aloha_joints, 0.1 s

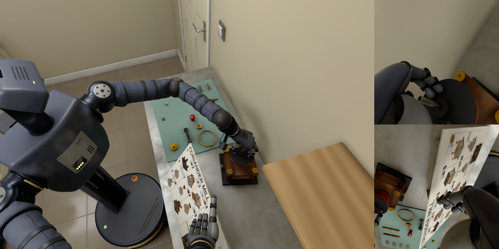R joints 89 14 -61 49 -72 97 -62, 623 8 374, -24 94 -24, 1 -25 -97, 96, tips 15 -12 123, 21 106 124, 4 106 125, -13 107 122, -28 104 102. L joints 61 50 -54 88 47 -72 43, 653 329 181, 1 -2 -100, -98 -19 -1, 45, tips 15 -17 124, 23 -77 126, 6 -77 125, -10 -40 65, -21 -39 58. Torso joints 760. Base. Camera 660 -136 1019, -29 50 -82, 91 41 -7
[1.060, 0.869, -0.942, 1.534, 0.822, -1.261, 0.748, 0.47, 0.015, -0.017, 0.124, 0.023, -0.077, 0.126, 0.006, -0.077, 0.125, -0.010, -0.040, 0.065, -0.021, -0.039, 0.058, 1.550, 0.246, -1.071, 0.858, -1.257, 1.700, -1.083, 1.00, 0.015, -0.012, 0.123, 0.021, 0.106, 0.124, 0.004, 0.106, 0.125, -0.013, 0.107, 0.122, -0.028, 0.104, 0.102, 0.760, 0.000, 0.000, 0.000]

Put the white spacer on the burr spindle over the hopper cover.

[1.089, 0.873, -0.930, 1.541, 0.842, -1.298, 0.734, 0.47, 0.014, -0.017, 0.124, 0.023, -0.077, 0.126, 0.006, -0.077, 0.125, -0.010, -0.041, 0.066, -0.021, -0.039, 0.059, 1.550, 0.247, -1.071, 0.860, -1.256, 1.700, -1.082, 1.00, 0.015, -0.012, 0.123, 0.021, 0.106, 0.124, 0.004, 0.106, 0.125, -0.013, 0.107, 0.122, -0.028, 0.104, 0.102, 0.760, 0.000, 0.000, 0.000]
